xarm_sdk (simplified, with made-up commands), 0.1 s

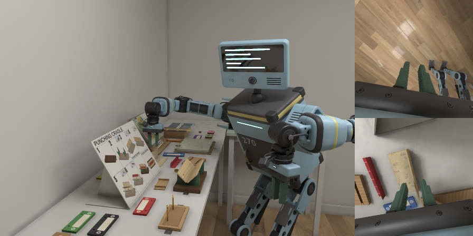R 498 -411 103, 0 0 -100, 71 -70 0, 28. L 490 451 139, 0 0 -100, -17 -99 0, 20. Base. Camera 1199 1001 562, -51 -84 -19, -85 52 -1
right.set_servo_cartesian([497.9, -411.0, 103.2, 179.8, -0.1, 45.2])
right.set_gripper_position(216)
left.set_servo_cartesian([490.2, 451.0, 139.4, 179.7, 0.2, -9.6])
left.set_gripper_position(157)
base.move(0.0, 0.0, 0.0)

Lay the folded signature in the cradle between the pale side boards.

right.set_servo_cartesian([497.5, -410.1, 84.2, 179.7, 0.0, 45.2])
left.set_servo_cartesian([490.5, 451.0, 139.1, 179.7, 0.2, -9.6])
base.move(0.0, -0.2, 0.0)
